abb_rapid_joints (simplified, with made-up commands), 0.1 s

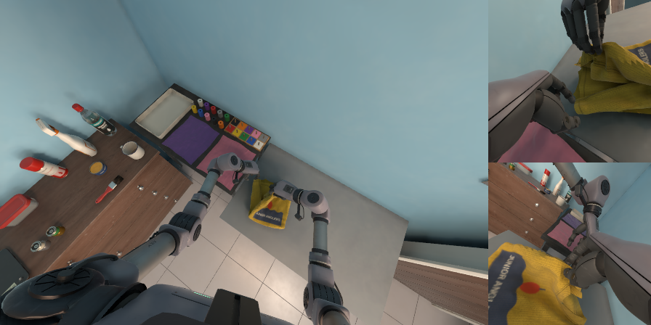R joints -1 7 80 -123 70 96, 397 -96 170, 2 20 -98, 35 91 20, 0, tips 16 47 121, 22 61 126, 5 59 126, -11 53 122, -29 53 110. L joints 14 -3 59 -144 66 110, 461 36 129, -15 -6 -99, -48 88 2, 15, tips 15 -25 125, 22 -67 126, 5 -44 74, -11 -40 66, -27 -38 60. Torso joints 683. Base. Camera 214 14 991, 35 9 -93, 25 -97 0
T_ROB_R: MoveAbsJ [-1.3,7.2,79.6,-122.7,70.0,96.0], v10, fine, tool0;
T_ROB_R: g_MoveTo 0.0;
T_ROB_R: Set_thumb [16.4,46.6,120.8];
T_ROB_R: Set_index [21.7,61.1,126.2];
T_ROB_R: Set_middle [5.0,58.7,126.0];
T_ROB_R: Set_ring [-11.3,53.0,122.5];
T_ROB_R: Set_little [-29.2,52.7,109.7];
T_ROB_L: MoveAbsJ [14.5,-3.0,59.0,-144.4,66.1,109.9], v10, fine, tool0;
T_ROB_L: g_MoveTo 15.3;
T_ROB_L: Set_thumb [14.9,-25.2,124.7];
T_ROB_L: Set_index [22.3,-67.4,125.8];
T_ROB_L: Set_middle [5.0,-43.6,74.4];
T_ROB_L: Set_ring [-11.3,-40.2,65.8];
T_ROB_L: Set_little [-27.1,-37.9,59.9];
Set_torso [683.4];
Set_base [0.0,0.0,0.0];

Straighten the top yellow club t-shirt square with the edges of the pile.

T_ROB_R: MoveAbsJ [-2.5,8.5,79.3,-118.1,68.9,93.7], v200, fine, tool0;
T_ROB_R: Set_thumb [20.5,74.0,104.6];
T_ROB_R: Set_index [19.7,36.0,115.1];
T_ROB_R: Set_middle [5.0,45.5,119.6];
T_ROB_R: Set_ring [-11.4,51.8,122.0];
T_ROB_R: Set_little [-29.6,53.5,109.7];
T_ROB_L: MoveAbsJ [15.3,-3.6,57.7,-145.9,63.9,116.7], v60, fine, tool0;
T_ROB_L: g_MoveTo 14.9;
T_ROB_L: Set_thumb [14.4,-25.1,124.7];
T_ROB_L: Set_index [22.1,-67.9,125.7];
T_ROB_L: Set_middle [5.0,-43.6,74.6];
T_ROB_L: Set_ring [-11.3,-40.2,65.9];
T_ROB_L: Set_little [-27.1,-37.9,60.0];
Set_base [0.1,0.1,0.0];
